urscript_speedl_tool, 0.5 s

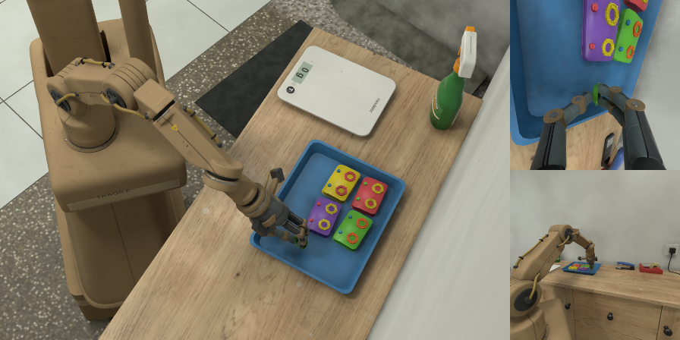R 101 1200 547, 60 79 -17, 76 -62 -20, 4, tips 0 -9 122, 10 10 124, -10 9 124. Camera 1239, 2 87 50, 100 -2 0

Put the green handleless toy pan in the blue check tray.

speedl(in_tool([0.000, -0.021, 0.030, 0.02, 0.01, 0.01]), a=5)
rq_move(255)
set_thumb([0.000, 0.000, 0.000])
set_index([0.000, 0.000, 0.000])
set_middle([0.000, 0.000, 0.000])
